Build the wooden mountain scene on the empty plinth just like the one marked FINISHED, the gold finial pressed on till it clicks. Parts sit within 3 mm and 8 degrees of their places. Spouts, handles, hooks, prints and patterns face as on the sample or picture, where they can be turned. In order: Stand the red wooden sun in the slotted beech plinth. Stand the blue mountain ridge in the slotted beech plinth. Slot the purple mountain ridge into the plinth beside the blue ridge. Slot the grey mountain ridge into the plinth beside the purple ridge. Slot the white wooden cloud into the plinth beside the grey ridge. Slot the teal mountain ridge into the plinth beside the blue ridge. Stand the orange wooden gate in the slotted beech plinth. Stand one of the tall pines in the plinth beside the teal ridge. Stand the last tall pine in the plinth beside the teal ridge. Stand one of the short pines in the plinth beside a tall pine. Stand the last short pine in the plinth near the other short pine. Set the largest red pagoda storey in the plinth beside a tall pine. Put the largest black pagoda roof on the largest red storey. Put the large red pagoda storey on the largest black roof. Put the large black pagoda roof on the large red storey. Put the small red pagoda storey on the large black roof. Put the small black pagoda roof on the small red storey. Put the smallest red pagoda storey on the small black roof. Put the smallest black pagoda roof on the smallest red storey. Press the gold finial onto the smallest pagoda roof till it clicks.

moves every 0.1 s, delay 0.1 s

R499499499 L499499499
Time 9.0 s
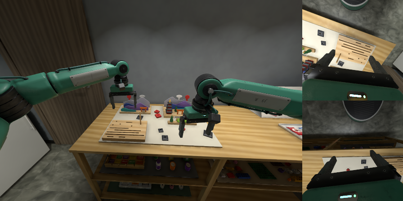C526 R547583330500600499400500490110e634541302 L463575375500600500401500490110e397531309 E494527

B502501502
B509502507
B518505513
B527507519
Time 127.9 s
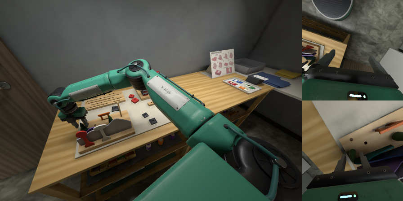C539 R401622342500600501599500517043e492542346 L373581255500600500417500444110e353547166 E466539

R523455513e523473508
R534463520
R541471525
R545479527
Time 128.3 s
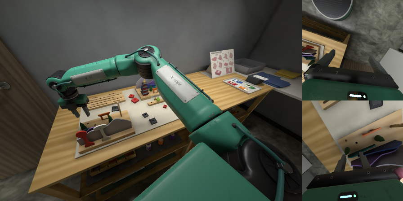C539 R412604348500600502599500517043e506531352 L373581255500600500417500444110e353547167 E466539

R547485528
R547489529499500500500
R548493529
R548495529
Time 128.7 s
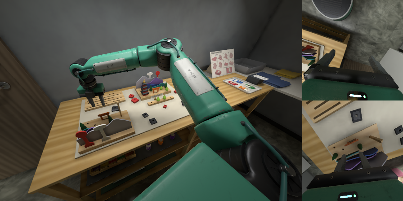C539 R432598361499600501599500517043e527528359 L373581255500600500417500444110e353547166 E466539

R548497529e542499508
R549499529
R549501529
R548503529
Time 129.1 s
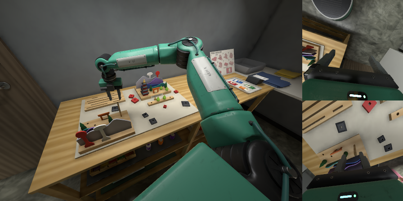C539 R453597374499600501599500517043e547529362 L372581255500600500417500444110e352547166 E466539

R547505529
R548506530
R548507529500501500500e536507498
R547508529
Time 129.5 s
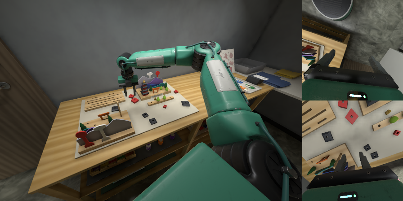C539 R473600386499600500599500517043e565533362 L372581255500600500417500444110e352547166 E466539

R546510528
R547513528
R546514528499500499500
R545515528
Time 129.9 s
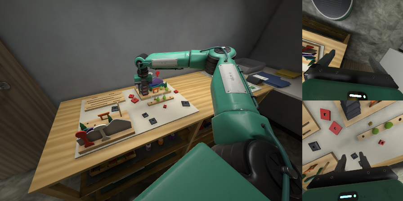C539 R493605399499600500599501516043e579538360 L372581255500600500417500444110e352547166 E466539

R542518526500500500500e520512496
R539520523e517510496
R531520518e512509497
R522520513
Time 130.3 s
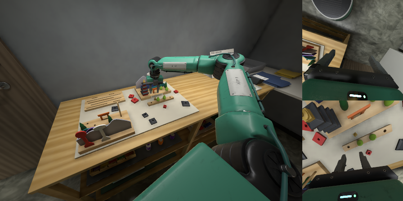C539 R511614410499600499599501516043e587543358 L372581255500600500417500444110e352547166 E466539

R512515507
R506510502
R502504500
hold
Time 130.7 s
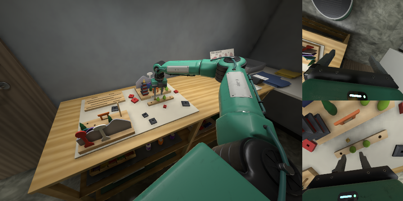C539 R516620413500600499599501516043e588545358 L372581255500600500417500444110e352547166 E466539

hold
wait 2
R499499499
R499499498
hold
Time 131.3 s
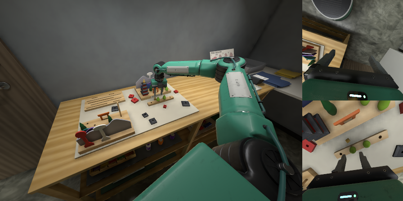C539 R515620413500600499599500516043e588545358 L372581255500600500417500444110e352547166 E466539

hold
hold
R500504500
R501510500
R501518499
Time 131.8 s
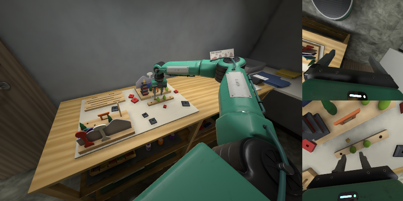C539 R515621413500600499599501516043e588546359 L372581255500600500417500444110e352547166 E466539

R501523499
R501523500
R501519500501500500500
R500513499
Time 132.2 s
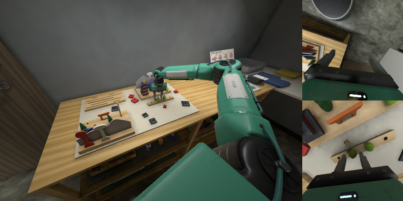C539 R515631413500600499599500516043e587550359 L372581255500600500417500444110e352547166 E466539

R500508499
R500503499
hold
hold
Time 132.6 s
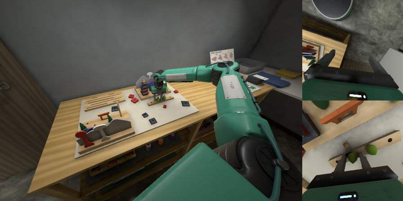C539 R515634413500600500599500516043e586551360 L372581255500600500417500444110e352547166 E466539

R500499499500500500472
hold
R501499499
hold
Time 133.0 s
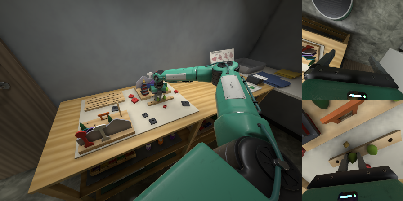C539 R515634413500600500599500516027e586551360 L372581255500600500417500444110e352547166 E466539

hold
hold
R500493499
R500486499
R499479498
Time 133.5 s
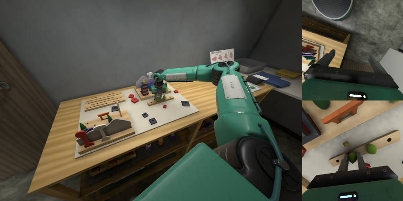C539 R515632413500600500599500516027e587550359 L372581255500600500417500444110e352547166 E466539

R497473497e497488500
R490466493500501500500
R481460487500502500500
R472460481500502500500
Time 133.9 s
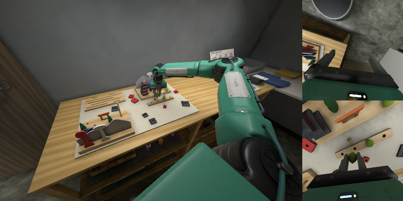C539 R510618410500600500599500515027e586544359 L372581255500600500417500444110e352547166 E466539

R466464478500502500500
R462468476500502500500
R460471475500503500500e473481504
R458475473499503500500
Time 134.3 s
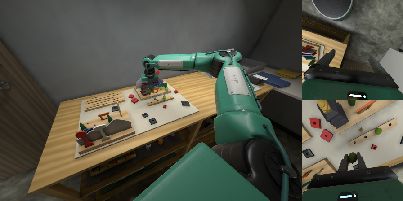C539 R494604400500600500599500511027e578537360 L372581255500600500417500444110e352547166 E466539

R458478473500503500500
R458482472500503500500
R457484472500503500500
R455486471500503501500
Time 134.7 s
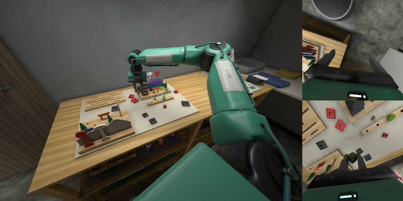C539 R475596388500600500600500506027e564531362 L372581255500600500417500444110e352547166 E466539

R456488472500503501500e460488500
R456491471500504500500e458488498
R455493471500504500500e456492497
R454498471500503500500e455496496
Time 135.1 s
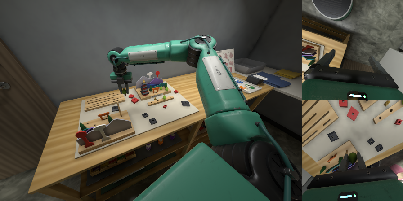C539 R455592376501600500600499501027e546526361 L372581255500600500417500444110e352547166 E466539

R455501472500503501500e455498495
R455505471500503501500
R456508471500503501500
R457514472500503500500
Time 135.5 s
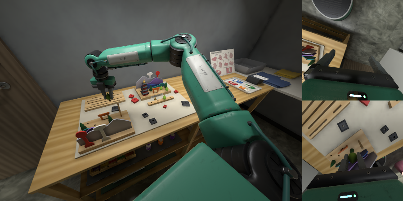C539 R435594364501600500600499496027e527526358 L372581255500600500417500444110e352547166 E466539

R459520474500503500500
R463528476501503501500
R468534479501502501500
R476539484500501501500
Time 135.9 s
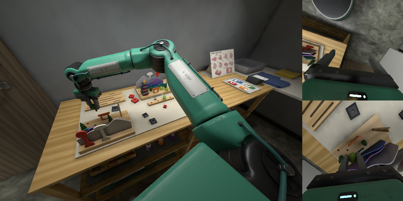C539 R418606353501600501600499492027e509532354 L373581255500600500417500444110e353547166 E466539

R483541489500501501500
R491537493
R496530497
R499520499
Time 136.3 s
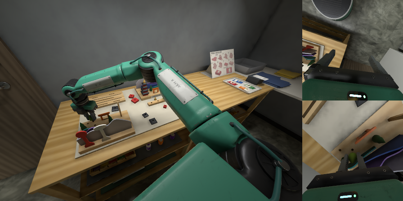C539 R413623350500600501600500491027e502541353 L373581255500600500417500444110e353547166 E466539

R501511499500501500500
R501504499
hold
R502499500
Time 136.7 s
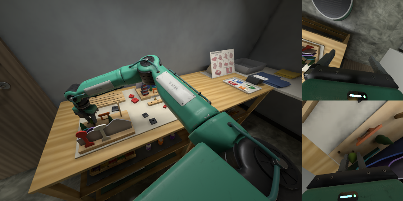C539 R412626350501600501600499490027e501543353 L373581255500600500417500444110e353547166 E466539

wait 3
R502499500
hold
hold
R502499500
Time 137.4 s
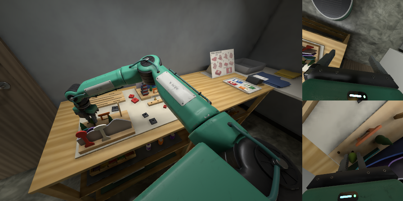C539 R413626350501600501600499490027e501543353 L373581255500600500417500444110e353547166 E466539

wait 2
R501500500
R501501500
R501503499
R501503499
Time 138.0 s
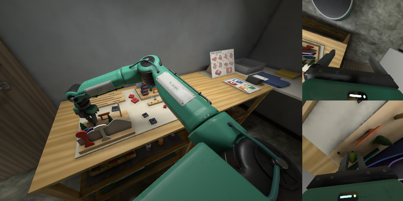C539 R413627350501600501600499490027e501544353 L373581255500600500417500444110e353547166 E466539

R501503500
R501502500e497500498
R502503500
R501503500
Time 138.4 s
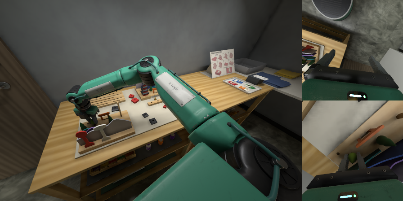C539 R413628350501600501600499490027e501543353 L373581255500600500417500444110e353547166 E466539

R501504500
R502505500
R502505500
R501505500
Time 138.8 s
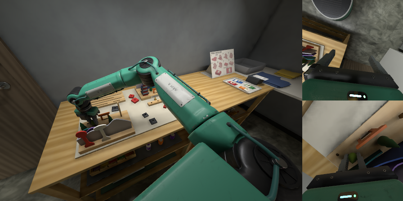C539 R413631350500600500600500490027e500545353 L373581255500600500417500444110e353547166 E466539

R501504500
R501502499
hold
hold
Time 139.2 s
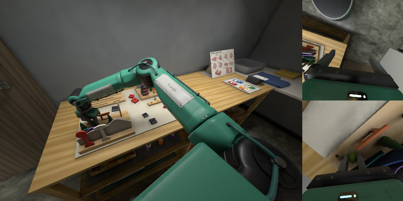C539 R413632350501600501600499490027e500546353 L373581255500600500417500444110e353547166 E466539

R502499500
R502499500500500500516
hold
hold
hold
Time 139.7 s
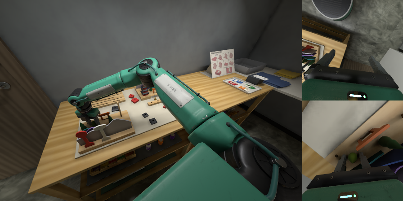C539 R413632350501600501600499490043e500546353 L373581255500600500417500444110e353547166 E466539

hold
hold
R501494500
R501487500
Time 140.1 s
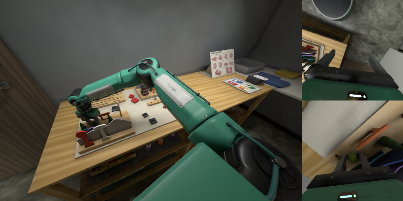C539 R413632350501600501600499490043e500545353 L373581255500600500417500444110e353547166 E466539

R502479500
R504473501
R508465503
R513457506
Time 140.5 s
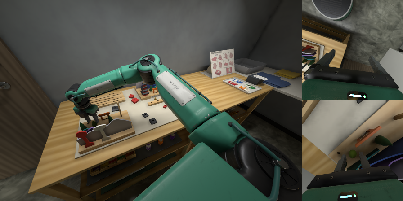C539 R414623351501600501600499490043e503539353 L373581255500600500417500444110e353547166 E466539

R521456511
R528459515
R534466519
R539471523
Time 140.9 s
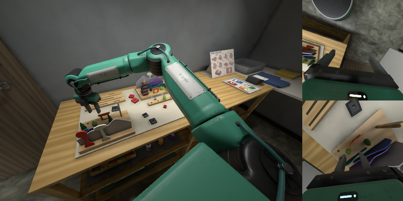C539 R423604356500600501600500490043e516530356 L373581255500600500417500444110e353547166 E466539

R542478524
R544483525e540493508
R545488526e540496507
R546492526e541499506
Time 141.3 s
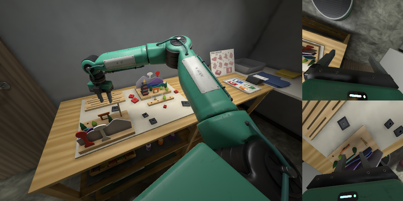C539 R441596367500600501600500490043e535526360 L373581255500600500417500444110e352547166 E466539

R546496526e540502505
R546498527e539504504
R546500527e538505502
R546502526499500500500e537507501
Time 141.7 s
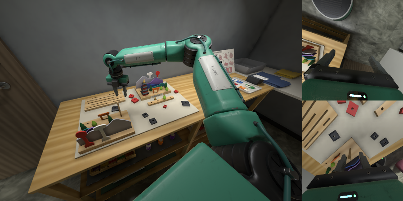C539 R461594379500600501600500490043e553527361 L372581255500600500417500444110e352547166 E466539

R545504526
R546506526
R546508526
R545509526
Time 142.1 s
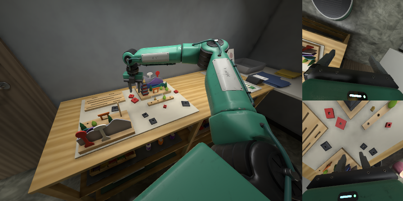C539 R480597390500600500600500491043e570532361 L372581255500600500417500444110e352547166 E466539

R544511526
R544512525e527510495
R544513525e524510495
R544514525e522511495
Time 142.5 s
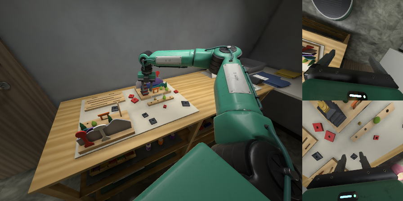C539 R499602401500600500600500491043e583537358 L372581255500600500417500444110e352547166 E466539

R543517525e520512495
R541518524e517513496
R539519523e515512496
R535519520
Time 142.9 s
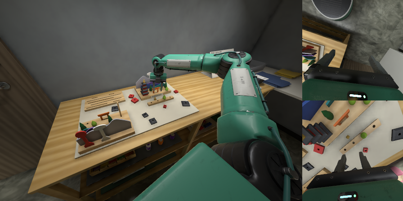C539 R518610412500600499600500490043e591542356 L372581255500600500417500444110e352547166 E466539

R527519515
R520518510
R511513506
R505508502
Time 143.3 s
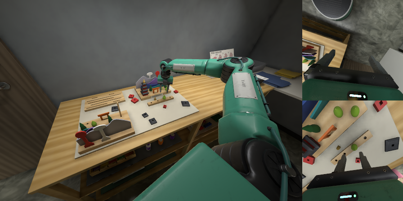C539 R528619419500600499600500490043e594546355 L372581255500600500417500444110e352547166 E466539

R502504500
hold
hold
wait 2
R499499499
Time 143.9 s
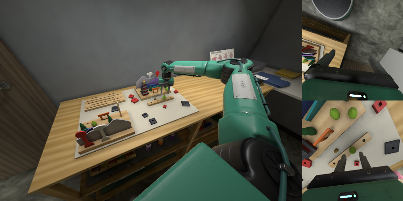C539 R529620419500600500600500490043e594546356 L372581255500600500417500444110e352547166 E466539

R499499498
hold
R500498499
hold
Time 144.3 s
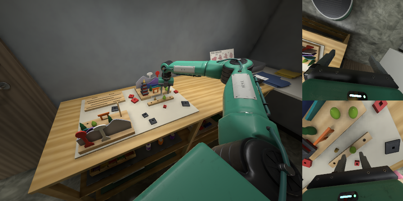C539 R529620419500600500600500490043e594546356 L372581255500600500417500444110e352547166 E466539

hold
R501504499
R501510499
R501518499
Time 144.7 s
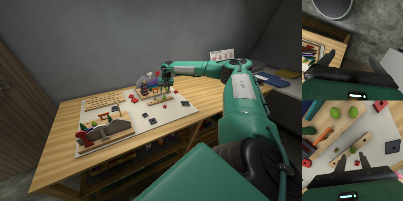C539 R529622419500600500600500490043e594547356 L372581255500600500417500444110e352547166 E466539

R500523500
R501523500
R501518499
R500512499
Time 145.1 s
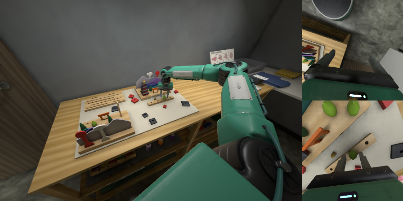C539 R529632419500600500600500490043e593550357 L372581255500600500417500444110e352547166 E466539

R500508499e495500502
hold
R500499499
hold
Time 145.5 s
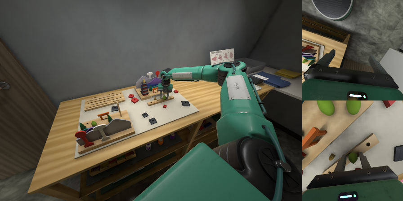C539 R529634419500600500600500490043e592550357 L372581255500600500417500444110e352547166 E466539

hold
R500499499500501500472
hold
hold
hold
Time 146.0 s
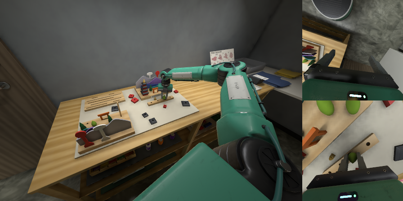C539 R529634419500600500599500489027e592550357 L372581255500600500417500444110e352547166 E466539

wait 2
R501493499
R500487499
R498480498
R494475496
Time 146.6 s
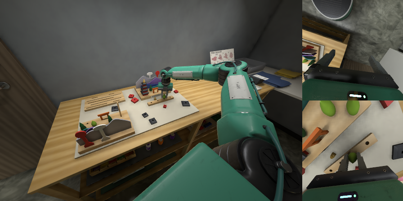C539 R529629419500600500599500490027e592549357 L372581255500600500417500444110e352547166 E466539

R483470490
R473466485
R465467481
R461470479e481484505
